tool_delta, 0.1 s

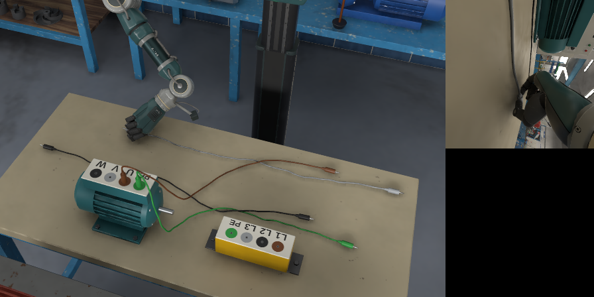R -286 1159 1107, -76 62 21, -27 -1 -96, 2, tips 17 34 106, 18 59 108, 6 43 69, -9 40 61, -20 39 55. Base. Camera 1163, 0 75 67, 100 0 0

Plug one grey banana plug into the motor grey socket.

R486501489500500500498t501503499i501495498m500500497r500500498l500500498 B500500500
